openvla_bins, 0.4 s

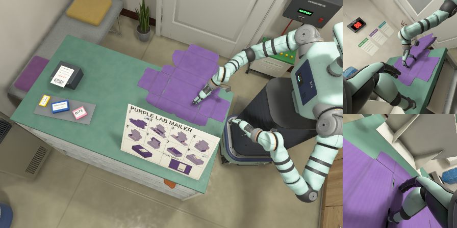R 164 -85 1356, -19 29 94, -75 57 -33, 63, tips 8 4 105, 17 79 106, 3 79 106. L 320 69 1169, -26 19 95, 67 74 3, 69, tips 13 0 104, 18 -81 105, 4 -81 105. Base. Camera 2101, 8 -38 -92

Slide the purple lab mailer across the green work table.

179 146 125 128 128 128 214 128 128 128 128 129 128 128 128 128 128 128 128 128 128 128 176 128 122 128 128 133 128 128 132 128 128 128 128
